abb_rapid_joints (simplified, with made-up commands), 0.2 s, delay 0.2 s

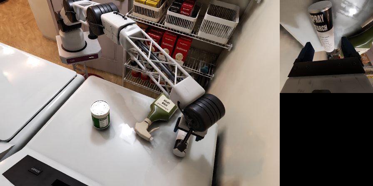R joints -14 53 13 29 8 90 -121, 1188 314 1040, -10 11 -99, -72 -70 0, 80. Camera 1381 -38 1661, -55 31 -78, 38 92 9
MoveAbsJ [-13.9,52.8,12.6,28.9,7.7,90.1,-120.8], v10, fine, tool0;
g_MoveTo 80.3;

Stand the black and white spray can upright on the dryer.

MoveAbsJ [-13.9,52.5,13.3,29.6,7.7,88.9,-120.8], v80, fine, tool0;
